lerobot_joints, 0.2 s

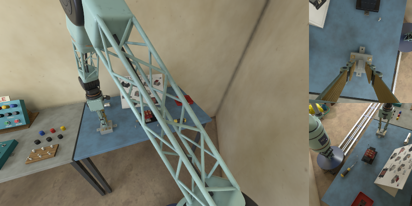R joints -25 42 100 0 38 116, 750 332 80, 0 0 -100, -100 2 0, 40. Torso joints 143. Base. Head -20 38. Camera 61 180 725, 74 -27 -61, -34 -94 0
{"j1.pos": -24.6, "j2.pos": 42.2, "j3.pos": 100.0, "j4.pos": 0.3, "j5.pos": 38.0, "j6.pos": 115.8, "grip.pos": 22, "t1.pos": 142.8, "forward.pos": 0.0, "left.pos": 0.0, "turn_left.pos": 0.0, "pan.pos": -20.1, "tilt.pos": 37.9}

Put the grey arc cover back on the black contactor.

{"j1.pos": -24.6, "j2.pos": 43.0, "j3.pos": 100.3, "j4.pos": 0.3, "j5.pos": 36.8, "j6.pos": 115.8, "grip.pos": 22, "t1.pos": 142.8, "forward.pos": 0.0, "left.pos": 0.0, "turn_left.pos": 0.0, "pan.pos": -20.1, "tilt.pos": 37.9}
